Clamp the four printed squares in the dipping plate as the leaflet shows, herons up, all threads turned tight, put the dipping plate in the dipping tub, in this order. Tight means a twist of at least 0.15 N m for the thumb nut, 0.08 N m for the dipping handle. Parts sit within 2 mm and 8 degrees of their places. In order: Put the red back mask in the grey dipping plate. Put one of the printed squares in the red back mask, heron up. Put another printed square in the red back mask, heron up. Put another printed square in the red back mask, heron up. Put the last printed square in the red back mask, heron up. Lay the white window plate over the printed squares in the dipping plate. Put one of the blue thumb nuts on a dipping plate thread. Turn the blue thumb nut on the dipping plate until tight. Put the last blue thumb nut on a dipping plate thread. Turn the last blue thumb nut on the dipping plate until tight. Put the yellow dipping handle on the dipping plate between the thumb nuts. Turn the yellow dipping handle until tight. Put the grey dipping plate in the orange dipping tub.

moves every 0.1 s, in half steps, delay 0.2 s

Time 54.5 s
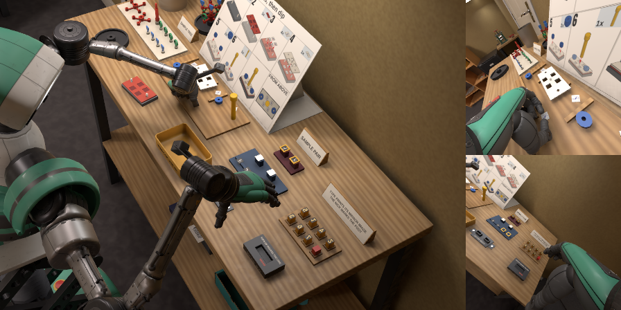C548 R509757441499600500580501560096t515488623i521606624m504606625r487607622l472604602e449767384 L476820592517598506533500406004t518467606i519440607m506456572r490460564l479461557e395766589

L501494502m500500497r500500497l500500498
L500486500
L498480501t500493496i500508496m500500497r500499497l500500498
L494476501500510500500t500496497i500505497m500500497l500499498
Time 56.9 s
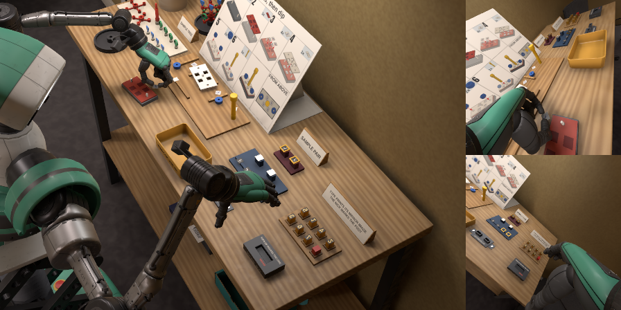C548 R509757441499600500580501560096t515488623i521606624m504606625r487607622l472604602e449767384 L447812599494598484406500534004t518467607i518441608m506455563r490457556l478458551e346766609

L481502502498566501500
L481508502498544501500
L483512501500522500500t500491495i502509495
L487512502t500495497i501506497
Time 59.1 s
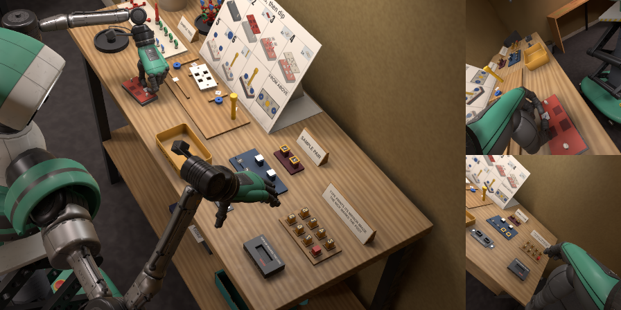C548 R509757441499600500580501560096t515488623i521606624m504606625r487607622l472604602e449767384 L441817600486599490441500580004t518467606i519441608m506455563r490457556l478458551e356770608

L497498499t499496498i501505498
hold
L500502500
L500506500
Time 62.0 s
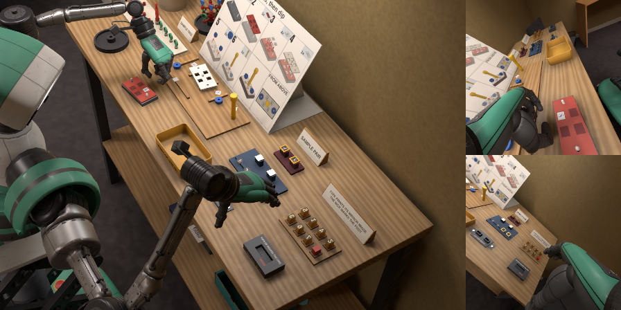C548 R509757441499600500580501560096t515488623i521606624m504606625r487607622l472604602e449767384 L448812607490599486417500556013t517473607i517433608m506456574r491461564l479461559e355767608

L549494548502426499500r500499501e500482500
L549494548501426497500e506478499
L549494548502426499500e514476498
L548494546502426499500e522476496
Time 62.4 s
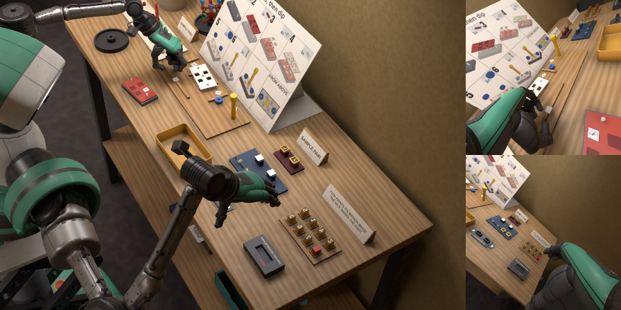C548 R509757441499600500580501560096t515488623i521606624m504606625r487607622l472604602e449767384 L458811616498598483400500508012t517472607i517433608m506456574r490460566l479461560e354765608

L547496544504426498500
L539496537504430498500
L531500528502440499500
L524508522502462499500
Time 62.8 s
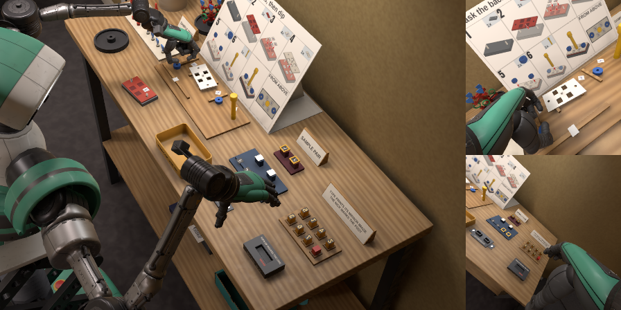C548 R509757441499600500580501560096t515488623i521606624m504606625r487607622l472604602e449767384 L468810626507598484410500457012t517472607i517433608m506456574r490460566l479461560e358760607

L519516517
L511514508
L504506503
hold
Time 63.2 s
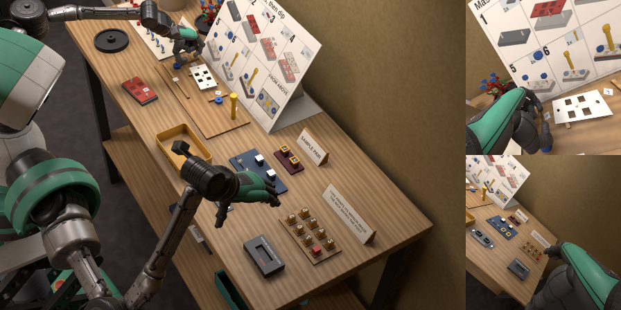C548 R509757441499600500580501560096t515488623i521606624m504606625r487607622l472604602e449767384 L473812630511598486422500438012t517472607i517433608m506456574r490460566l479461560e364759606

hold
hold
hold
L505512506
L510522513498500501500
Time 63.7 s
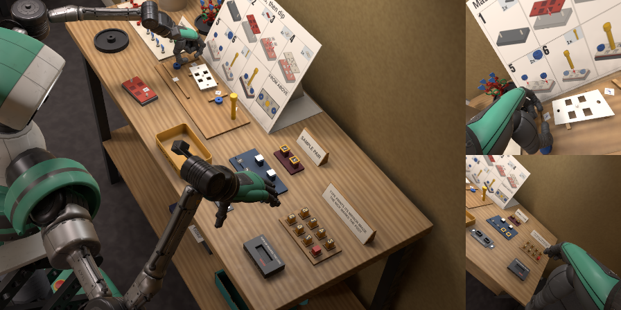C548 R509757441499600500580501560096t515488623i521606624m504606625r487607622l472604602e449767384 L473813630511598487421501438012t517472607i517433608m506456574r490460566l479461560e365759606

L511528510
L507524506
L501522502
L500518500e504500498
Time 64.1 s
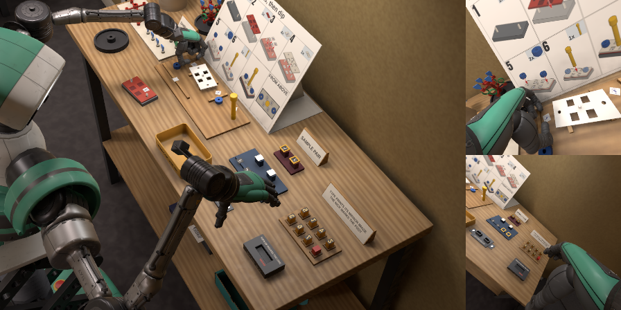C548 R509757441499600500580501560096t515488623i521606624m504606625r487607622l472604602e449767384 L475816632511598486421500438012t517472607i517433608m506456574r490460566l479461560e367761605

L500512500
hold
hold
hold
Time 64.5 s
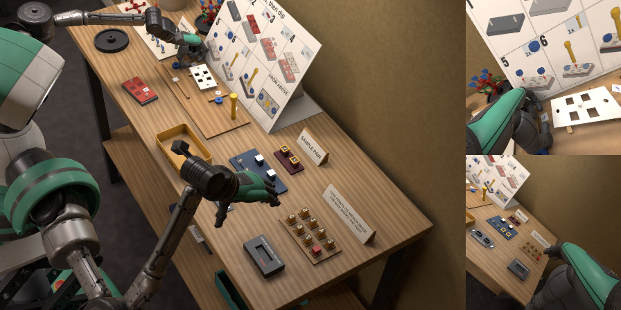C548 R508757441499600500580501560096t515488623i521606624m504606625r487607622l472604602e449767384 L475819632511598486421500438012t517472606i517434608m506456574r490460566l479461560e368762605

Lt500497500i500503500
Lt500495500i500505500
hold
Li500504501
Li500504501
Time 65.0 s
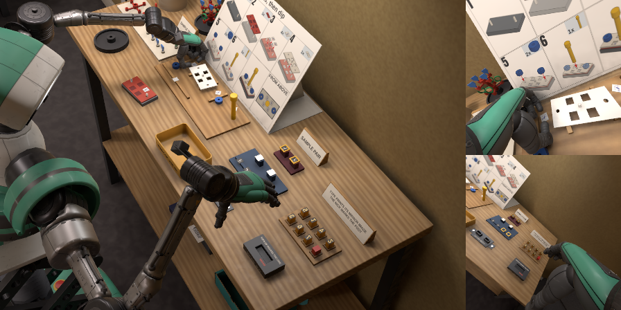C548 R509757441499600500580501560096t515488623i521606624m504606625r487607622l472604602e449767384 L475819632511598486421500438009t517471606i518436607m506456574r490460566l479461560e368762605

Lt500498501i500504501
Lt500498500i500505500
Lt500500499i500501499
L497510499t501496497i501505497m500500498r500500499l500500498
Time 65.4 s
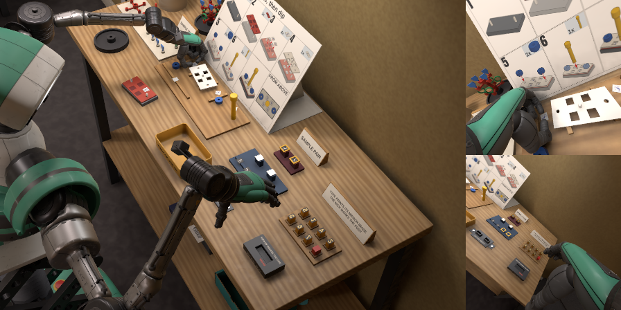C548 R509757441499600500580501560096t515488623i521606624m504606625r487607622l472604602e449767384 L475819632511598486421500438004t517468606i518440608m506456574r490460566l479461560e368762605

Lt501492496i502509495m500500497r500500497
Lt501490496i502510496m500500497l501500497
Li502511495m500500497r500500497
Lm500500497r500500497l501499498
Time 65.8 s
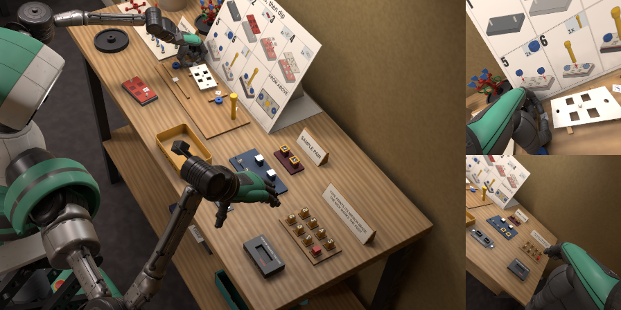C548 R509757441499600500580501560096t515488623i521606624m504606625r487607622l472604602e449767384 L475819632511598486421500438004t518467606i518440607m506456572r490460564l478461558e368762605

Lt501490495m500500497l500500498
Lm500500497r500500497l500500498
hold
Lm500500497r500499497l500499498
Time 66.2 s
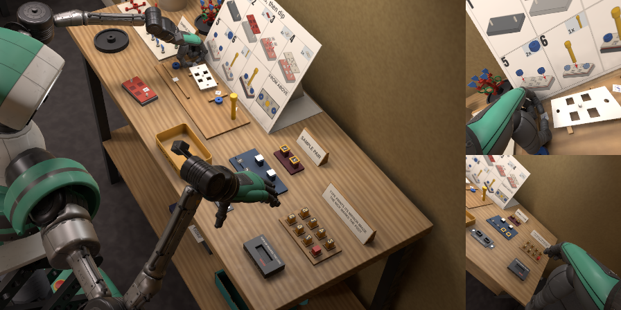C548 R509757441499600500580501560096t515488623i521606624m504606625r487607622l472604602e449767384 L475819633511598486422500438004t518467606i519440607m506456568r491460561l479460555e368762605

hold
Lm500500497r499499498l500499498
L499508498
L499502498
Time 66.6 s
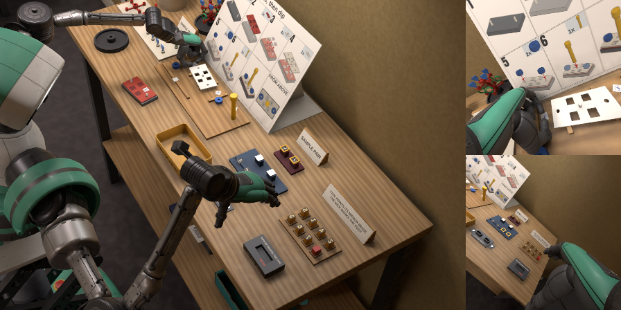C548 R509757441499600500580501560096t515488623i521606624m504606625r487607622l472604602e449767384 L475819633511598486422500438004t518467606i519440607m506456564r490459557l479459552e368762605

L499494498m500499499r500499499l500499499
L499486498
L499480498t500492495i501509495r500498499
L492476493500508500500t500495497i501506497
L481476483500520500500t500496498i501505498
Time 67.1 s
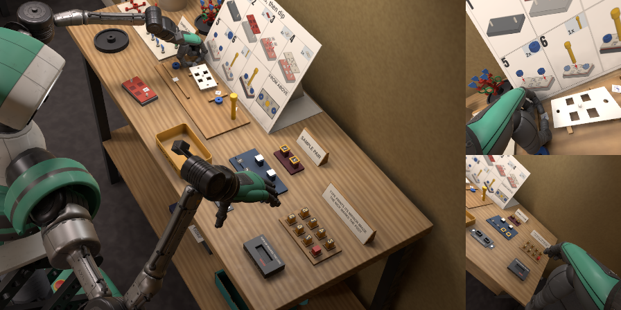C548 R509757441499600500580501560096t515488623i521606624m504606625r487607622l472604602e449767384 L475818632511598486421500438004t518467606i519441608m506455563r490458556l478458551e368762605

L463482469500540500500
L449490453500558500500
L439494447498568501500i500506497
L438494443498572501500t500494497i500507496
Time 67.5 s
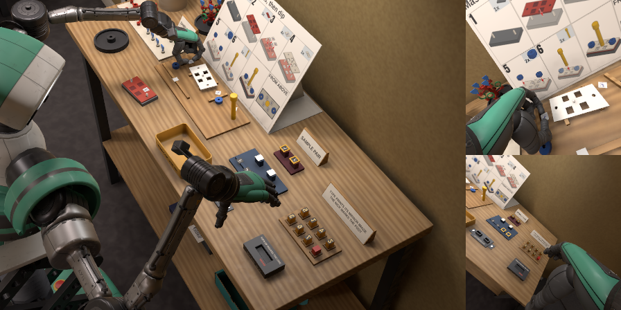C548 R509757441499600500580501560096t515488623i521606624m504606625r487607622l472604602e449767384 L471814629509598485413500450004t518467606i519441608m506455562r490457556l478458551e363761606

L437494441497574499500i501508496e459512506
L438494439497574499500t501492496i502509495
L438494439496574502500t500491495i502510495
L436494440496574502500t500490494i502511494
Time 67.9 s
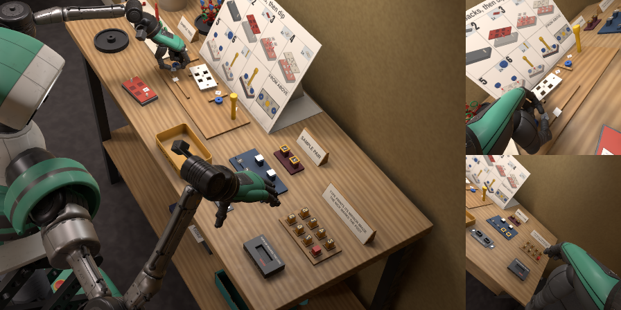C548 R509757441499600500580501560096t515488623i521606624m504606625r487607622l472604602e449767384 L458813617501599483400500497004t518467607i518441608m506455562r490457556l478458551e352764608

L436494440498572501500
L440494442498572501500
L450496451498568501500e506500499
L460500462496558502500e511498499
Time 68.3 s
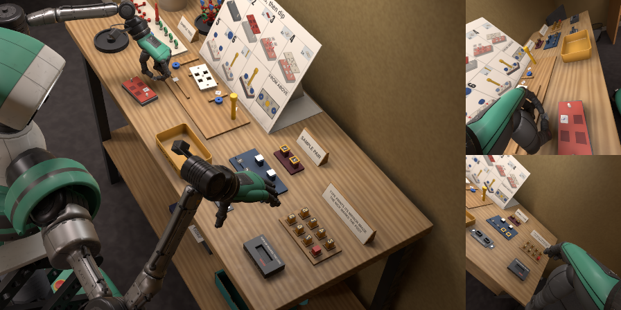C548 R509757441499600500580501560096t515488623i521606624m504606625r487607622l472604602e449767384 L444812603492599486414500551004t518467607i518441608m506455562r490457556l478458551e347767609

L471508472498536501500
L479516479499516503500
L488510488t500491496i502509495
Lt500495497i501506496
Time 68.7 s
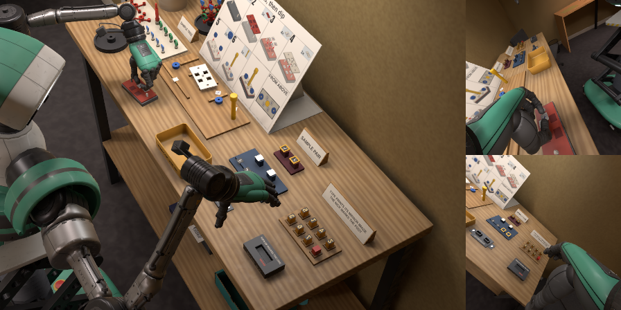C548 R509757441499600500580501560096t515488623i521606624m504606625r487607622l472604602e449767384 L437812597487599489435500576004t518467607i518441608m506455562r490457556l478458551e348767608

Lt500496498i501505497
hold
hold
L498510501500502500500
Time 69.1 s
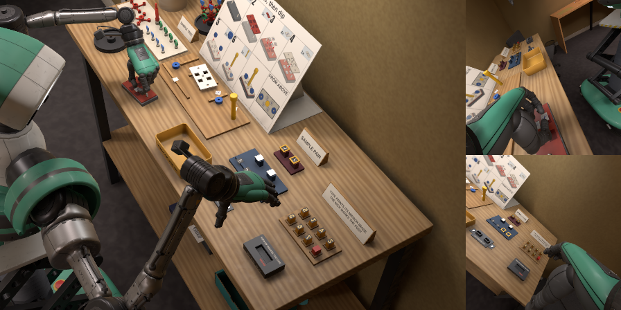C548 R509757441499600500580501560096t515488623i521606624m504606625r487607622l472604602e449767384 L435813595486598489437500577004t518467607i518441608m506455562r490457556l478458551e347767609

L498520501
L498524501499502498500
L500520500
L500510500
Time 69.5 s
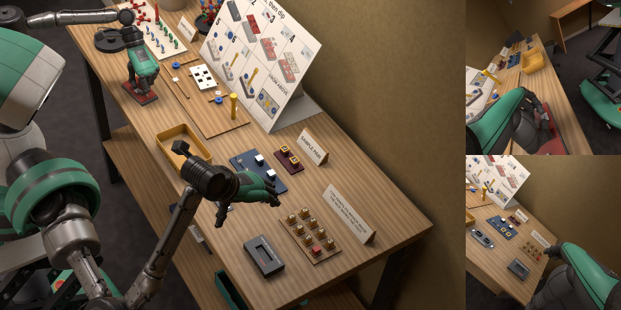C548 R509757441499600500580501560096t515488623i521606624m504606625r487607622l472604602e449767384 L435815595486598489437500578004t517467607i518441608m506455562r490457556l478458551e347768608

hold
Lt500495497i501506497
Lt500494497i501507497
Lt500495497i501506497
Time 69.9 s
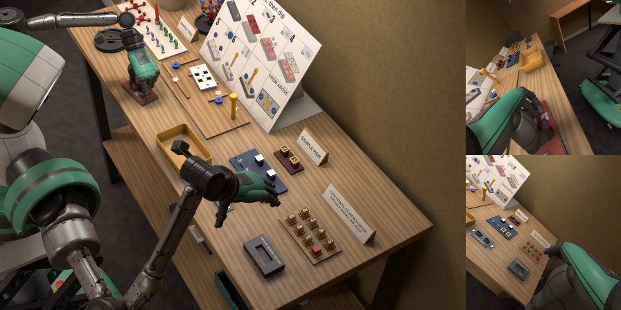C548 R509757441499600500580501560096t515488623i521606624m504606625r487607622l472604602e449767384 L435817595487599489438501578004t518467606i518441608m506455562r490457556l478458551e347769608

Lt500498499i500502499
Lt500501500i500499500
Lt500502500
Lt500503500i500498500
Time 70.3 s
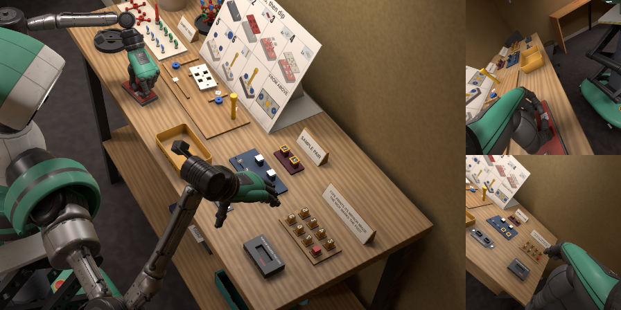C548 R509757441499600500580501560096t515488623i521606624m504606625r487607622l472604602e449767384 L435818595487599489438501578004t518467606i518440608m506455562r490457556l478458551e347769608

Lt500503501i500496501
Lt500504501i499496501
Li499496501
hold
